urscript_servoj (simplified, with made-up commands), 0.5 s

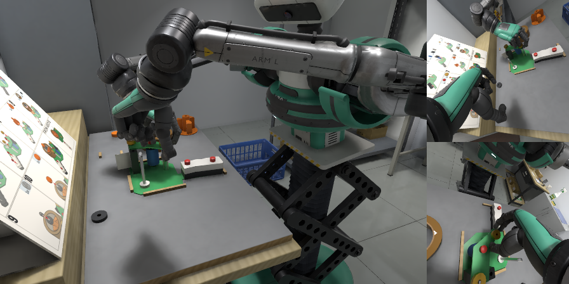R joints 101 27 -89 77 128 -97 -96, 468 -54 113, 0 1 -100, -86 52 1, 36, tips 15 21 124, 24 72 125, 6 72 125, -10 40 66, -21 39 60. L joints 128 59 -107 94 128 -66 -40, 527 199 212, 1 -1 -100, -35 94 -1, 37, tips 15 -11 113, 15 -83 114, 7 -44 74, -10 -40 66, -21 -39 60. Torso joints 212. Base. Camera 587 643 440, -33 -84 -43, -93 36 -1
right: servoj([1.7646, 0.4743, -1.5561, 1.3423, 2.2383, -1.6858, -1.6820])
right: rq_move(161)
right: set_thumb([0.015, 0.021, 0.124])
right: set_index([0.024, 0.072, 0.125])
right: set_middle([0.006, 0.072, 0.125])
right: set_ring([-0.010, 0.040, 0.066])
right: set_little([-0.021, 0.039, 0.060])
left: servoj([2.2316, 1.0329, -1.8740, 1.6358, 2.2274, -1.1566, -0.6955])
left: rq_move(156)
left: set_thumb([0.015, -0.011, 0.113])
left: set_index([0.015, -0.083, 0.114])
left: set_middle([0.007, -0.044, 0.074])
left: set_ring([-0.010, -0.040, 0.066])
left: set_little([-0.021, -0.039, 0.060])
set_torso([0.212])
set_base([0.000, 0.000, 0.0000])

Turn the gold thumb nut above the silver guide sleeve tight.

right: servoj([1.9059, 0.2001, -1.7804, 1.1658, 2.1895, -2.0030, -2.4471])
right: set_thumb([0.016, 0.022, 0.125])
right: set_middle([0.006, 0.073, 0.125])
left: servoj([2.2311, 1.0291, -1.8738, 1.6334, 2.2281, -1.1564, -0.6941])
left: set_thumb([0.014, -0.011, 0.113])
left: set_middle([0.007, -0.044, 0.075])
left: set_ring([-0.010, -0.040, 0.065])
left: set_little([-0.021, -0.039, 0.059])
set_base([0.000, 0.000, 0.0001])
